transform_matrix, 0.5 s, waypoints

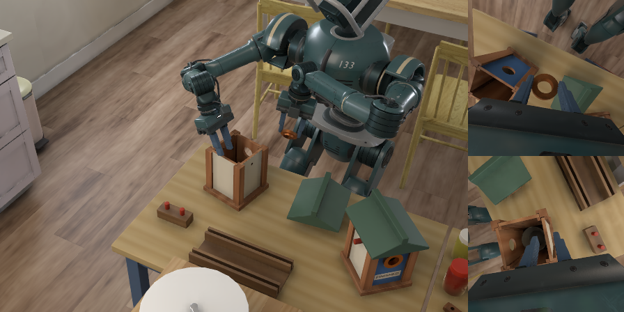R 478 -114 203, 1 41 -91, 100 -3 0, 30. L 282 -14 205, 8 -9 -99, -37 92 -12, 48. Base. Camera 1513 751 1304, -60 -48 -64, -63 77 1
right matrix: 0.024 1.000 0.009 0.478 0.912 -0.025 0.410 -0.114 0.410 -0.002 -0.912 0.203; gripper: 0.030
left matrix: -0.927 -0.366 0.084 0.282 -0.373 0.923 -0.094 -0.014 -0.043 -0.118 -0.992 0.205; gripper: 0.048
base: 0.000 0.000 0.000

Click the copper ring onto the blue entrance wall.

right matrix: 0.024 1.000 0.009 0.478 0.912 -0.025 0.410 -0.113 0.410 -0.002 -0.912 0.203
left matrix: -0.898 -0.105 0.426 0.304 -0.201 0.962 -0.187 -0.089 -0.390 -0.254 -0.885 0.154; gripper: 0.038
